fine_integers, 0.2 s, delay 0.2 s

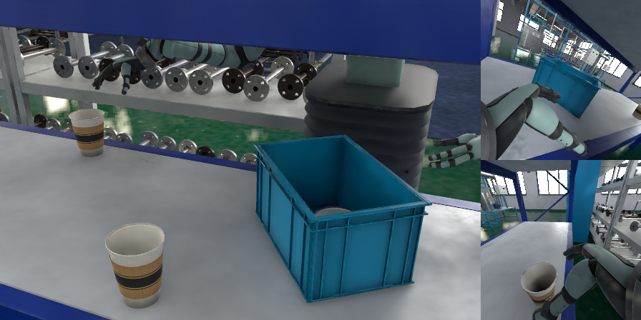R 295 -645 830, 68 -17 -71, -24 -97 0, 81, tips 13 -18 99, 17 97 100, 3 97 101. L 289 179 782, -5 -94 -33, -100 5 0, 81, tips 13 10 103, 18 -89 104, 3 -89 105. Camera 1311 151 1187, -84 -35 -41, -38 92 0
29533,-64518,83032,28027,-3467,11521,8060,1304,-1804,9895,1730,9697,9999,299,9724,10080,28937,17948,78189,14086,-14867,9948,8060,1270,1029,10332,1784,-8900,10427,340,-8950,10525

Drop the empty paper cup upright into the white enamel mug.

28397,-69982,81652,27319,-6046,10516,8060,1353,-1835,9878,1734,9727,9942,339,9787,10024,28945,17926,78194,14089,-14869,9945,8060,1269,1025,10334,1784,-8896,10429,340,-8945,10527
